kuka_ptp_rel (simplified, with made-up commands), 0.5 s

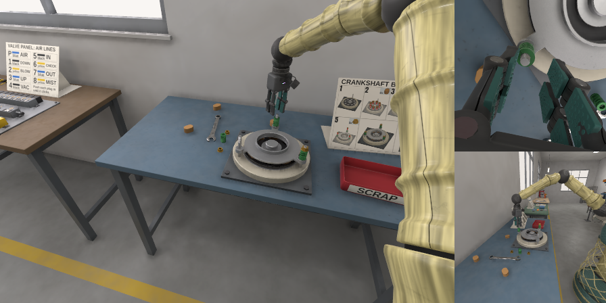R joints 131 25 10 70 -27 -64 -9, 894 -454 165, 0 -1 -100, -16 99 -1, 36. Torso joints 567. Base. Camera 133 -25 608, 75 -22 -62, -28 -96 0

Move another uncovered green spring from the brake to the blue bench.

PTP_REL {A1 -2.20, A2 0.63, A3 -1.05, A4 1.72, A5 0.13, A6 4.41, A7 3.24}
SET_torso({t1 2.0})
